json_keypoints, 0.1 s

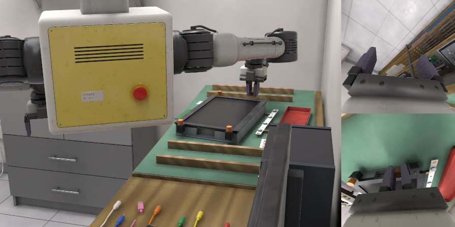R 534 -602 80, -1 1 -100, -61 -79 0, 16. L 440 196 31, 0 0 -100, 0 -100 0, 94. Base. Camera -1157 85 586, 93 -20 -31, -21 -98 -2
{"right": {"points": [535.2, -603.0, 200.0, 545.4, -587.8, 80.0, 523.5, -616.2, 79.9]}, "left": {"points": [440.0, 196.4, 151.5, 440.0, 139.4, 31.5, 439.9, 253.4, 31.5]}, "base": [0.0, 0.0, 0.000]}

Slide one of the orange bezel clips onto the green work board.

{"right": {"points": [550.3, -594.5, 173.1, 555.9, -585.7, 53.1, 543.4, -601.9, 53.1]}, "left": {"points": [440.2, 196.5, 151.2, 440.1, 139.5, 31.2, 440.1, 253.5, 31.2]}, "base": [0.0, -0.1, 0.000]}
